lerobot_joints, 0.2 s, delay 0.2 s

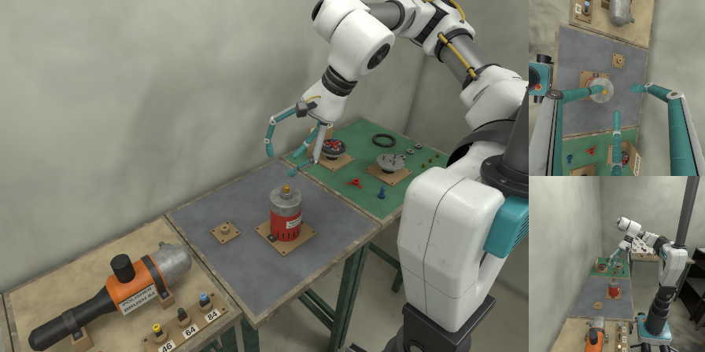R joints 113 33 -78 128 -89 86 -64, 406 30 237, 37 24 -90, 89 -36 27, 60, tips 0 -36 199, 31 18 199, -31 18 199. Torso joints 273. Camera -57 424 662, 64 -46 -61, -60 -80 -2
{"j1.pos": 113.3, "j2.pos": 32.6, "j3.pos": -78.3, "j4.pos": 127.5, "j5.pos": -89.2, "j6.pos": 86.1, "j7.pos": -63.7, "grip.pos": 34, "thumb_x.pos": 0.0, "thumb_y.pos": -36.4, "thumb_z.pos": 199.2, "index_x.pos": 31.3, "index_y.pos": 18.0, "index_z.pos": 199.2, "middle_x.pos": -31.5, "middle_y.pos": 18.3, "middle_z.pos": 199.3, "t1.pos": 273.2}

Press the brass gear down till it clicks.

{"j1.pos": 116.3, "j2.pos": 37.6, "j3.pos": -73.7, "j4.pos": 139.8, "j5.pos": -100.2, "j6.pos": 82.4, "j7.pos": -54.0, "grip.pos": 34, "thumb_x.pos": 0.0, "thumb_y.pos": -35.9, "thumb_z.pos": 199.3, "index_x.pos": 31.4, "index_y.pos": 18.1, "index_z.pos": 199.1, "middle_x.pos": -31.7, "middle_y.pos": 18.3, "middle_z.pos": 199.3, "t1.pos": 273.7}
